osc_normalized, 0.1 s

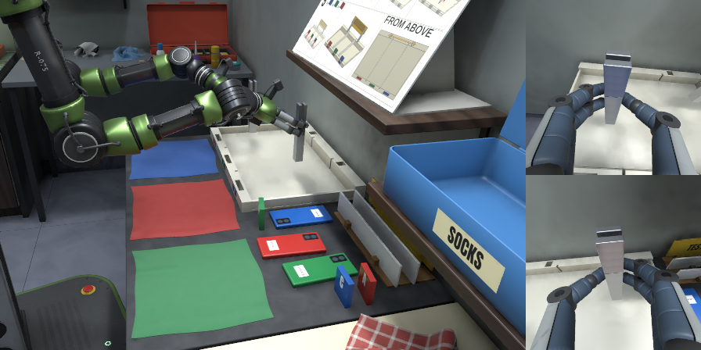R 699 -284 171, 85 -25 -47, -28 -96 0, 16, tips 0 -16 144, 12 17 146, -12 17 146. L 691 -38 166, 85 -24 -47, -27 -96 0, 16, tips 0 17 144, 12 -17 146, -12 -16 146. Base. Camera 21 -1203 625, 47 75 -47, 86 -51 3

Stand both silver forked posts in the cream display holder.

[0.005, 0.004, -0.004, 0.000, 0.000, 0.000, 0.98, 0.000, 0.000, 0.000, 0.000, 0.000, 0.000, 0.000, 0.000, 0.000, 0.005, 0.004, 0.001, 0.000, 0.000, 0.000, 0.98, 0.000, 0.000, 0.000, 0.000, 0.000, 0.000, 0.000, 0.000, 0.000, 0.000, 0.000, 0.000]
